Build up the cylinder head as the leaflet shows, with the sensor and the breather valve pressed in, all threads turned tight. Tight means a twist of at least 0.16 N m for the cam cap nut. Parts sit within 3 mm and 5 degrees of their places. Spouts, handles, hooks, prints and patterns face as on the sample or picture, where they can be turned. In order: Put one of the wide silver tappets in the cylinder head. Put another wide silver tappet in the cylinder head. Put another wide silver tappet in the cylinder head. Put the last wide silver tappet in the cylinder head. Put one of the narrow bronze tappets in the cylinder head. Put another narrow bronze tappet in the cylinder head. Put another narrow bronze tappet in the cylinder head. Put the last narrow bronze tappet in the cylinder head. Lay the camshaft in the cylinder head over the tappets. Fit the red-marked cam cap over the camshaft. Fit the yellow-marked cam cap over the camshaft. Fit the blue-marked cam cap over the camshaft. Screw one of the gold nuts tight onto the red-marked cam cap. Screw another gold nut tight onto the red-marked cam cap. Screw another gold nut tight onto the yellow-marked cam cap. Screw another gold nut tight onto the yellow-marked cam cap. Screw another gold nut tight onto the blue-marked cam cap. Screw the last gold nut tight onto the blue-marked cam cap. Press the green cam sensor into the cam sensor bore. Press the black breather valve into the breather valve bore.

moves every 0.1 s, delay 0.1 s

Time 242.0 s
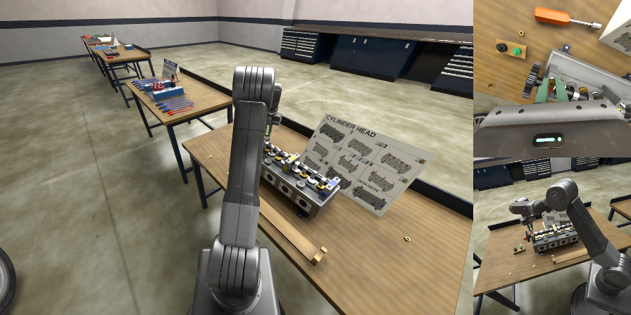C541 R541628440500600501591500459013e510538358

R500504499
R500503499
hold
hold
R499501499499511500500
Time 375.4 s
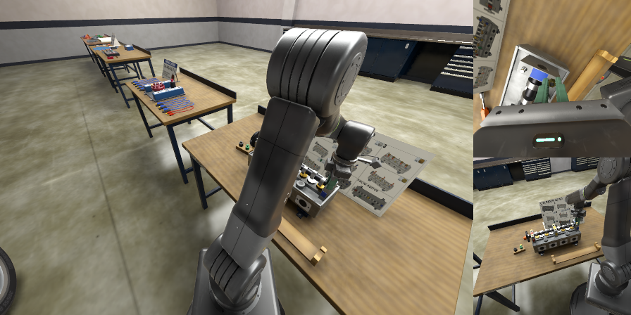C541 R589630355500600500450499414013e526517315

R499499500500555500500
R499500500500556500500
R499500500500556500500
R499500500500556500500
R499500499500556500500
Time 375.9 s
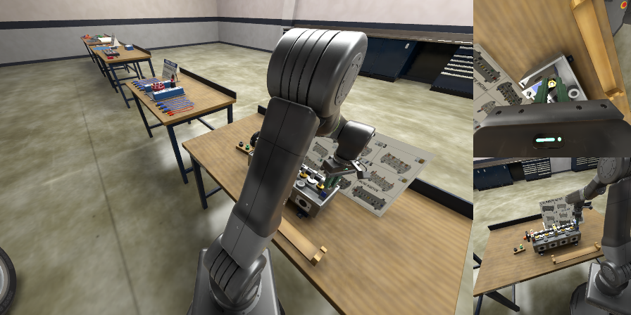C541 R589630355500600500400500500014e526517315

R499500499500555500500
R499500499500555500500
R498500499500556500500
R498500499500556501500
R498500500500555501500
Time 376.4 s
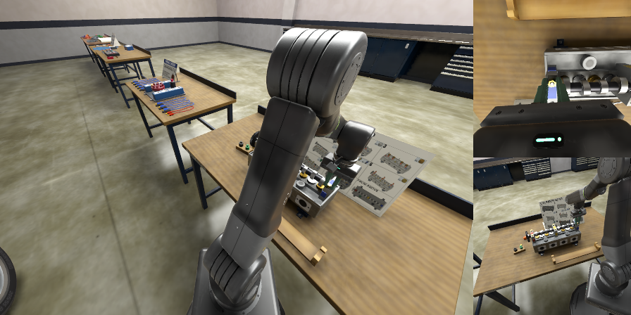C541 R589630355500600500450500587015e526517315

R499500500500555500500
R498500500500555500500
R498500500500555500500
R499500501501556500500
R499500501500556500500
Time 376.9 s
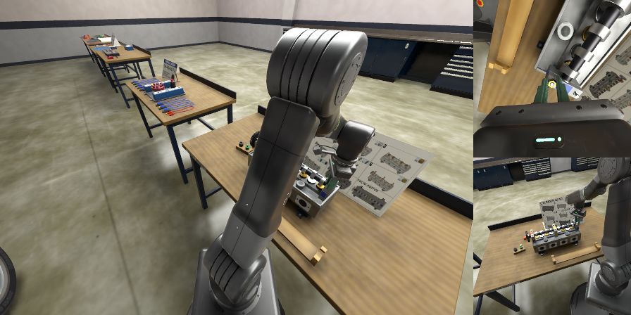C541 R589630355500600500550500587015e526517315

R499500500500555500500
R499500500501555500500
R499500500500556500500
R499500500500556500500
R499500500500555500500
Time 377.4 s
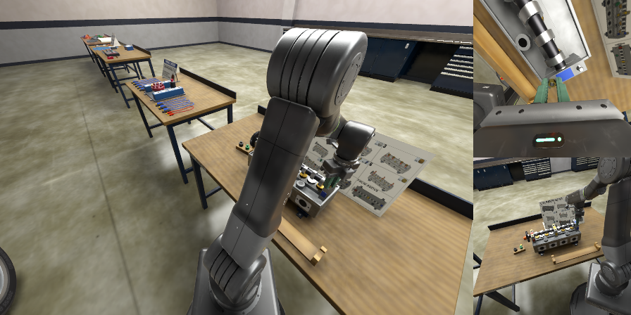C541 R589630355500600500600500501015e526517315

R499500499500550500500
R499500499500541500500
R499500499500525500500
hold
hold
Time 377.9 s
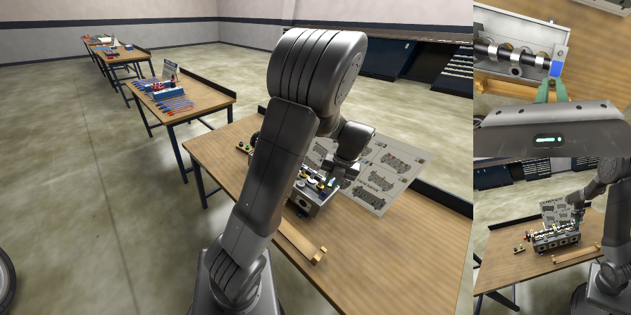C541 R589630355500600500583500445014e526517315

hold
R499500500500501500510
R499500500500501500508
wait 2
R499500499500496500500
R499500499500488500500
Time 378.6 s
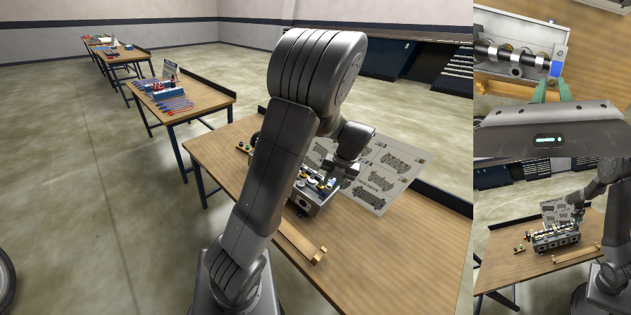C541 R589630355500600500583500445022e526517315

R499500500500480500500
R499500500500474500500
R499500500500464500500
R499500500500454500500
R499500501501453500500
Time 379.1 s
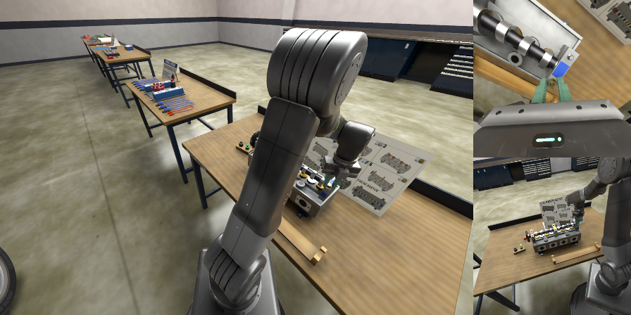C541 R589630355500600500600500493022e526517315

R499500501501460500500
R499500500500473500479
R499500500500488500500
hold
hold
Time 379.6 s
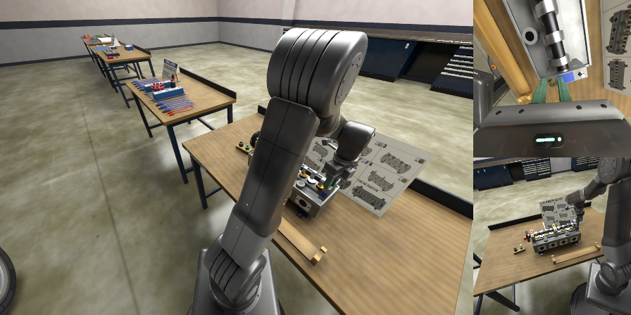C541 R589630355500600500590500544021e526517315

hold
hold
R499500500500503500500
R499500500500514500500
R499500500500524500500
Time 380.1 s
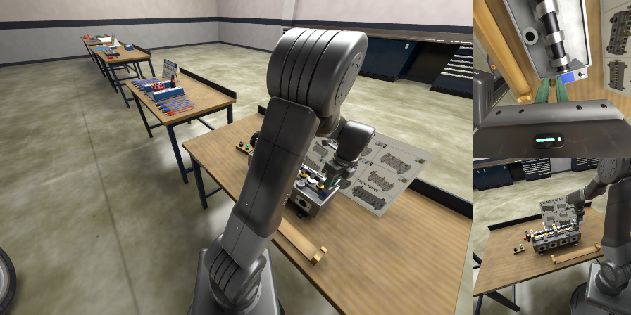C541 R589630355500600500591500540014e526517315

R499500500500519500500
hold
hold
R499500499500501500510
R499500499500501500508
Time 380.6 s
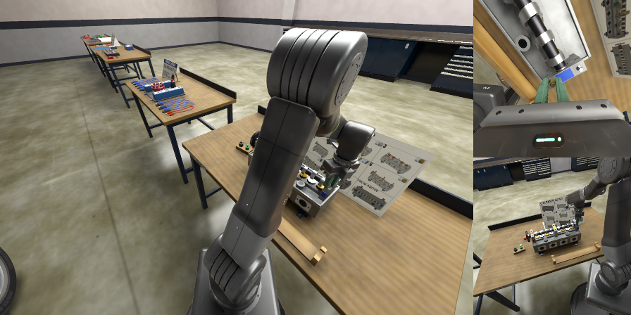C541 R589630355500600500598500521015e526517315

hold
hold
hold
hold
R500489502500499499500
R499478507500497499500
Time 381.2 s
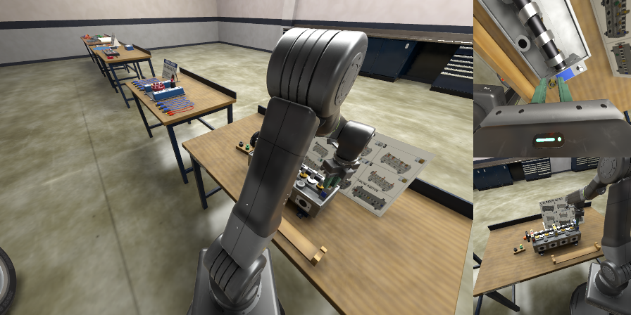C541 R589630355500600500598500521023e525517314

R497478524500492500500
R497486540500487500500
R497494546500484500500
R497499545500483500510
R497502542500483500500
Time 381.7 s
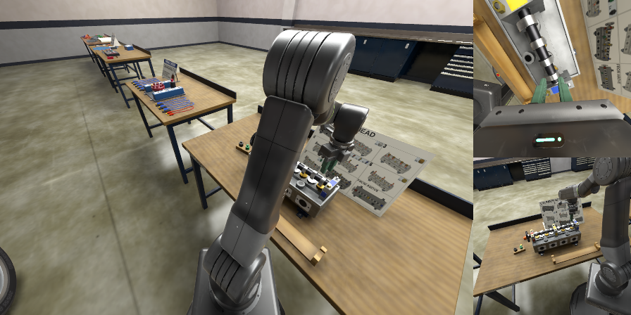C541 R588622373500600500591500541023e526520322

R497504539500483500500
R497504537501482500500
R497504536501482500500
R497505536500483500500
R497506537500483500500
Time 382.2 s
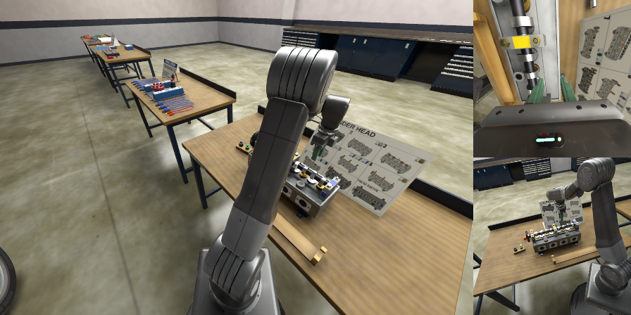C541 R587624395500600500572500569033e529527336

R497507538501482500500
R496509539501482500500
R497513541501483500500
R497517541500485500500
R497519531500488500500
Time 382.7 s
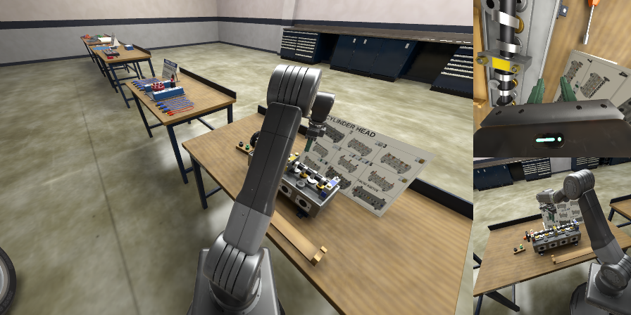C541 R587631417500600500546500589033e532539352

R498519519501492500500
R499511507
R499503501
hold
hold
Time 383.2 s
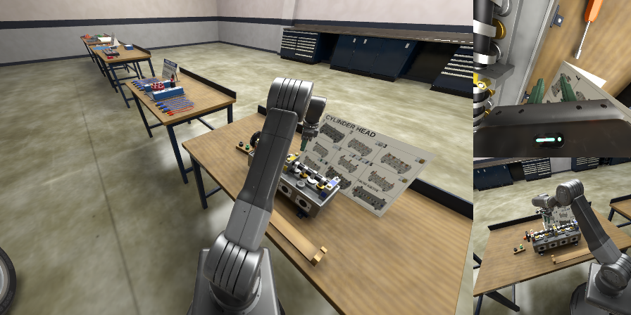C541 R586637425500600500537500593033e533544356

hold
hold
hold
R499499498500499500500
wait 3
B503503500
B512510500
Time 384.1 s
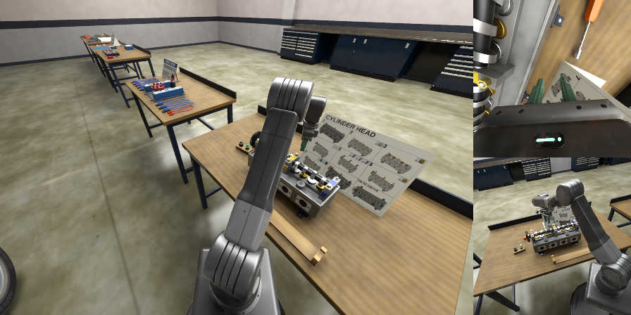C541 R586637425499600500536500593033e533544357

B522518500
B525520500
B519515500
hold
hold
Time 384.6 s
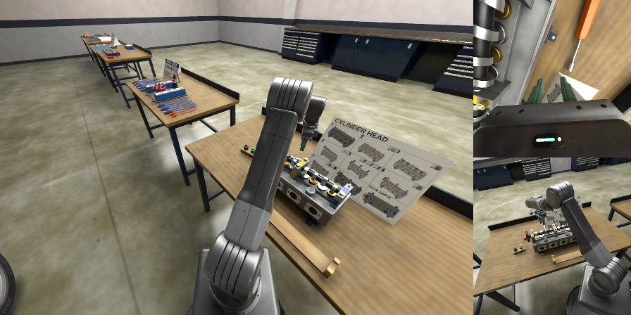C542 R586638424500600500536500593033e534544355

hold
hold
hold
hold
hold
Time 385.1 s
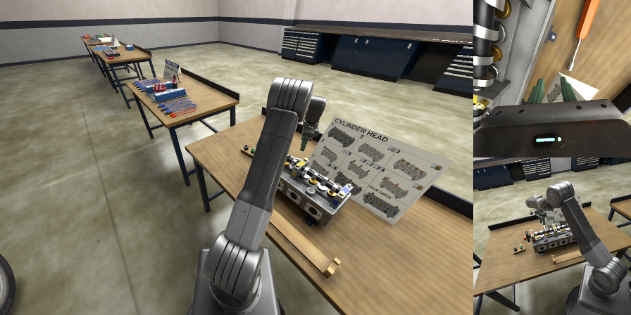C541 R586637424500600500536500593033e533544356

hold
R495491506500497500500
R490486514500494500500
R483494527500490500500
R478506537500486500500
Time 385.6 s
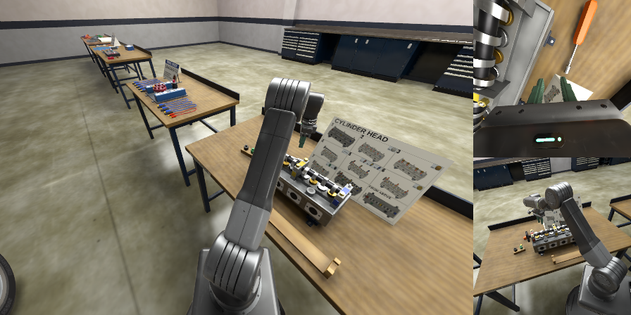C541 R582634432499600500528500596033e531546360

R476514539500484500500
R477516535501483500500
R476517530501482500500
R474516526500482500500
R472516523500483500500
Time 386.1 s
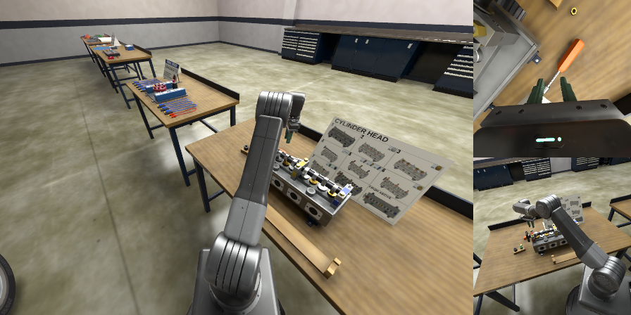C541 R569643450499600499495501600033e526559372

R470516521501483500500
R468516518501483500500
R466516516500483500500
R464517514500482500500
R462519513501483500500
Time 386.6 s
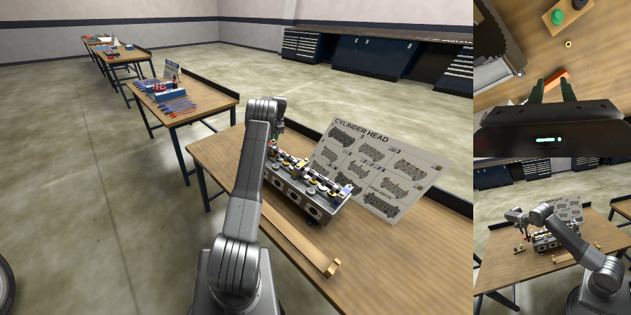C541 R552653461499600499462501593033e518567379

R462523512501484500500
R465527510500486500500
R475526507500490500500
R487521503500494500500
R496512500501497500500
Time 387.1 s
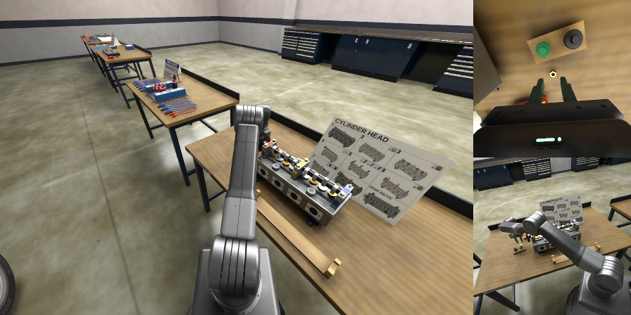C541 R537667466500600499442501582033e510574384

hold
hold
R499508499
R500517499500499500500
R500518499
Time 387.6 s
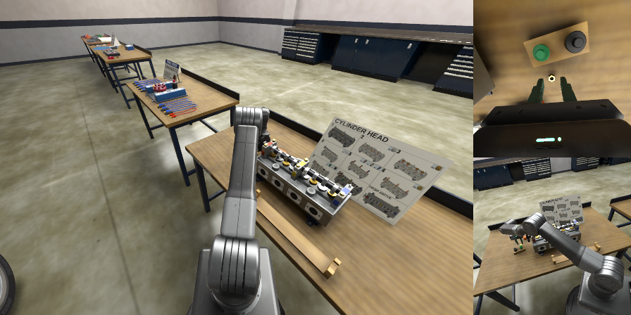C541 R536672466500600500441500581033e510576385

R500513500500500500500
R499508499
hold
hold
R500498499500500500467
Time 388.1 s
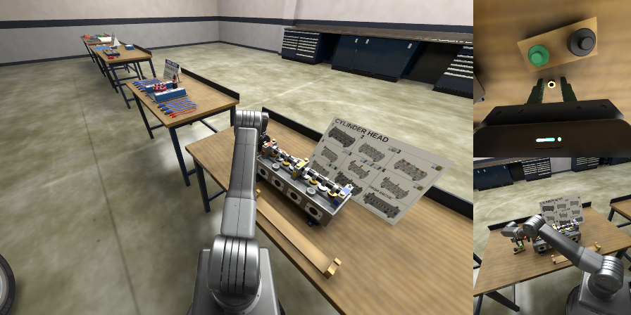C541 R536676466500600500441500581033e510579386

hold
hold
hold
hold
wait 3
R500487498500497500500
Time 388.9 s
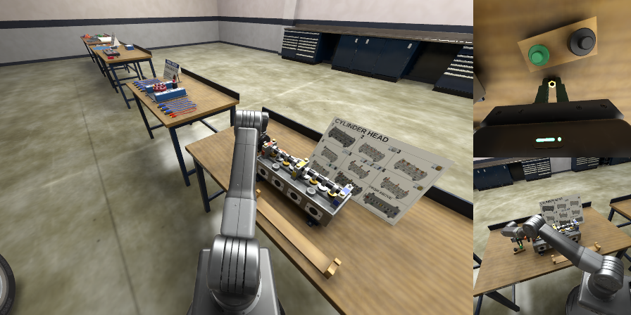C541 R536676466500600500441500581013e510579386

R502473497500493500500
R506460493500488500500
R511454488500483500500
R516454482500479500500
R521458476500477500500
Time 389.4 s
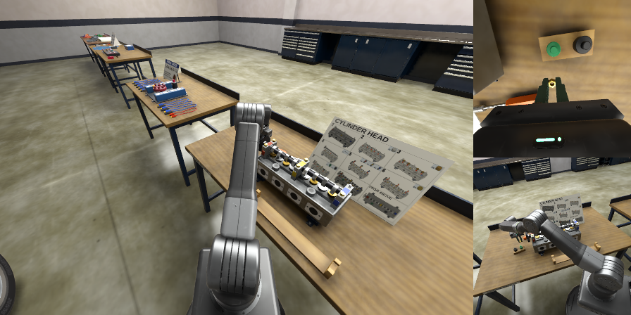C541 R540658462500600500425500566013e512565379

R525463473500475500500
R528467470500473500500
R530471467500471500500
R532474466500470499500
R533477465500469499500
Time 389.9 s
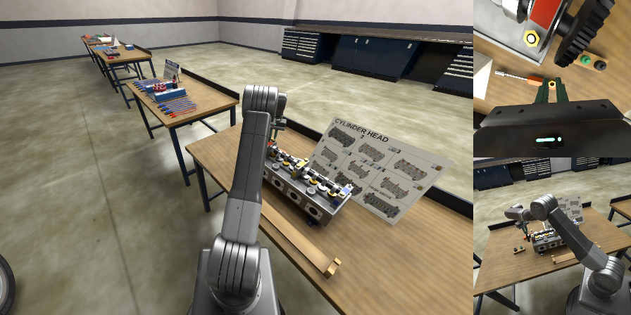C541 R555639446500600500402499520013e519548366

R532478465499468499500
R532479464499467500500
R531480462500466500500
R530482460500466500500
R529483459500465499500
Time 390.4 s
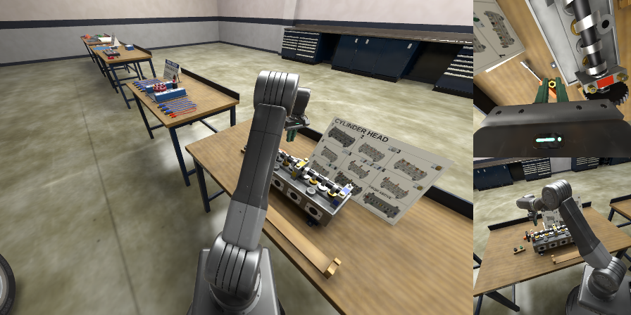C541 R573628426500600500409500458013e526537352

R528485459500465499500
R526486457500466499500
R525488455500467500500
R524489454499467500500
R522491454499468499500
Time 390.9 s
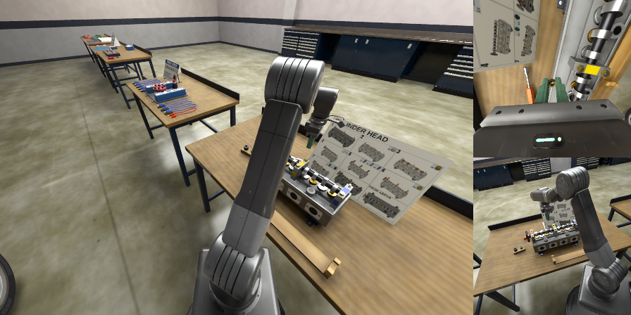C541 R588621403500600501453501412013e530528337

R521493453500470499500
R520494452500471500500
R520495451500472500500
R519497451500474499500
R519500451500476499500
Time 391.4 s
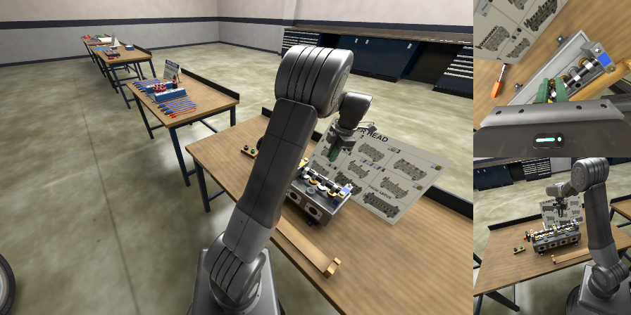C541 R600618377500600501507501400013e532522323

R518505453499479500500
R517510457499482500500
R512515470500487499500
R506518484500492499500
R501512494
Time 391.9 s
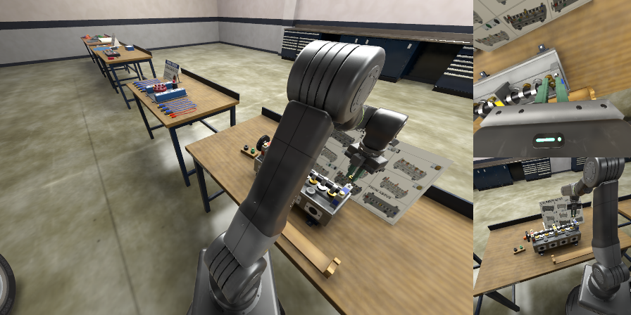C541 R608623356501600501539501408013e536521318

R499503498500499500500
hold
R499499500
hold
hold
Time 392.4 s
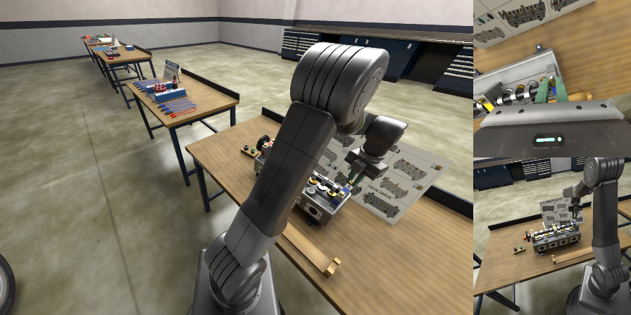C541 R609626355501600501541500409013e536522318

hold
R499500500
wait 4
R500500500
R500502500
R500503500
